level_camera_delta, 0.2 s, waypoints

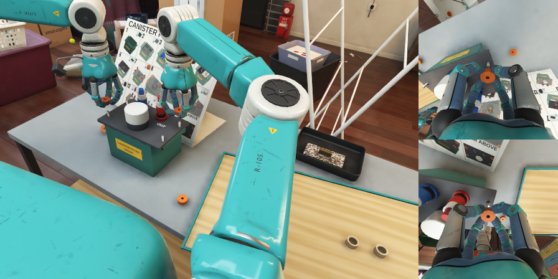R -53 395 594, 0 100 0, 45 0 -89, 20, tips 0 -17 122, 17 0 122, 0 16 122, -16 0 123. L -248 395 624, -1 100 0, -100 -1 10, 20, tips 0 16 122, 17 0 122, 0 -17 122, -16 0 122. Base. Camera 566, 4 63 77, 100 -6 0

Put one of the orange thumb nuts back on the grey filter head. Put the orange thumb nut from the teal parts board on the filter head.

R501505500500500500485t500507497i488500495m500489495r512500494 L500506500500500500485t500493497i490500495m500511495r511500495 B500500500
